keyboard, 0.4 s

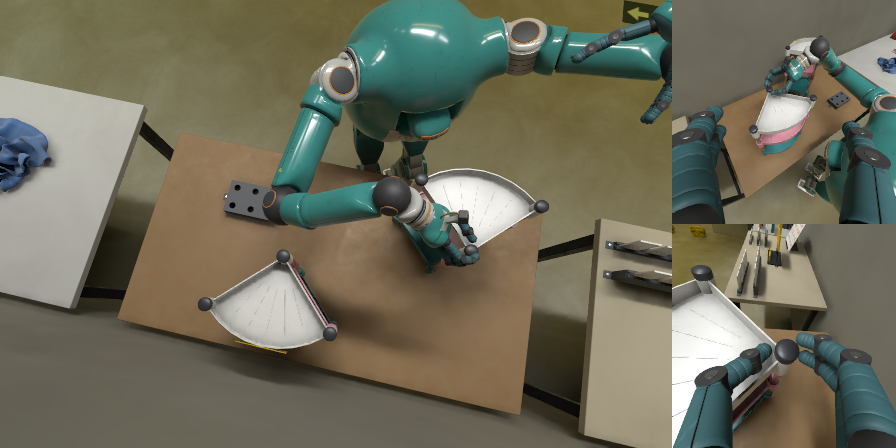R 280 809 129, 77 55 -32, -24 -22 -95, 28, tips 0 -22 145, 12 21 146, -12 24 147. L 459 570 362, -60 58 -55, -67 0 74, 126, tips 0 75 145, 12 -74 147, -12 -74 147. Base. Camera 1208, -1 98 22, 100 1 0

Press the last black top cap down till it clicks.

R> a11 r38 w4 z42 thumb 0 -18 0 index 0 19 0 middle 0 18 -1
